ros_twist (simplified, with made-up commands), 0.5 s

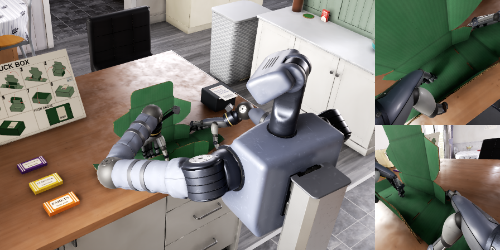R 582 -138 962, -20 64 -74, 95 31 1, 96, tips 15 -36 106, 21 130 106, 4 130 108, -12 131 104, -30 124 85. L 539 63 985, -46 -16 -87, -89 5 46, 72, tips 19 -17 125, 21 -104 125, 4 -104 126, -13 -106 122, -28 -104 102. Base. Camera -671 803 2129, 67 -47 -57, -54 -84 6

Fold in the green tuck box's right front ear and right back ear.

right_twist: {linear: {x: -0.016, y: 0.001, z: -0.001}, angular: {x: 0.00, y: 0.00, z: 0.00}}
right_gripper: {position: 0.096}
right_thumb: {thumb_x: 0.000, thumb_y: 0.000, thumb_z: 0.000}
right_index: {index_x: 0.000, index_y: 0.000, index_z: 0.002}
right_middle: {middle_x: 0.000, middle_y: 0.000, middle_z: 0.000}
right_ring: {ring_x: 0.000, ring_y: 0.000, ring_z: 0.000}
right_little: {little_x: 0.000, little_y: 0.000, little_z: 0.000}
left_twist: {linear: {x: 0.000, y: 0.000, z: 0.000}, angular: {x: 0.00, y: 0.00, z: 0.00}}
left_gripper: {position: 0.074}
left_thumb: {thumb_x: 0.002, thumb_y: -0.008, thumb_z: 0.001}
left_index: {index_x: 0.000, index_y: 0.000, index_z: 0.000}
left_middle: {middle_x: 0.000, middle_y: 0.000, middle_z: 0.000}
left_ring: {ring_x: 0.000, ring_y: 0.000, ring_z: 0.000}
left_little: {little_x: 0.000, little_y: 0.000, little_z: 0.000}
cmd_vel: {linear: {x: 0.000, y: 0.000}, angular: {z: 0.000}}
